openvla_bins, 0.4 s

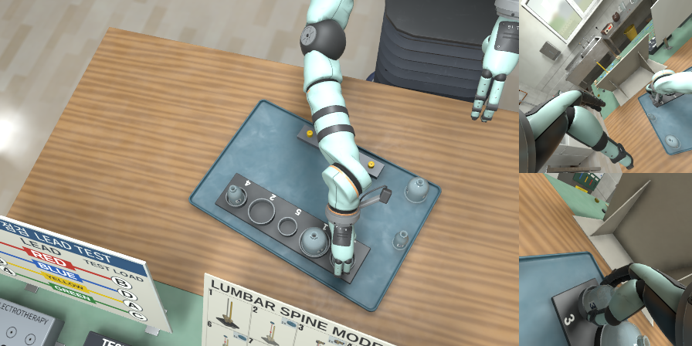R 173 173 1075, 11 41 90, -18 90 -39, 42, tips 12 11 105, 20 65 105, 5 66 106. L 334 -129 780, 11 42 90, 26 -89 38, 81, tips 13 10 103, 18 -89 104, 3 -90 105. Camera 1103, -11 -41 -90

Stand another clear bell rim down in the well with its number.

127 125 122 128 128 128 154 128 128 128 128 130 128 128 130 128 128 128 128 128 128 128 255 128 128 128 128 128 128 128 128 128
